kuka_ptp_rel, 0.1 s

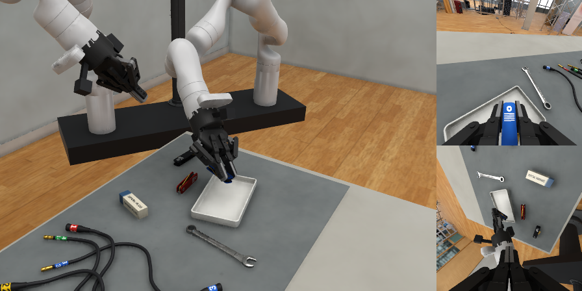R joints -23 33 0 69 -40 87 -24, 600 -340 258, 15 64 -76, -75 -43 -51, 0. L joints 45 64 -19 51 -103 -57 73, 710 -176 89, 79 5 -61, 19 -97 18, 19. Camera 1454 -562 608, -79 39 -48, 43 90 3

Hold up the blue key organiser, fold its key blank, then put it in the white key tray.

R: GRIP(0.4)
L: PTP_REL {A1 -0.23, A2 1.42, A3 0.04, A4 -1.12, A5 0.34, A6 0.12, A7 3.66}
L: GRIP(0.0)
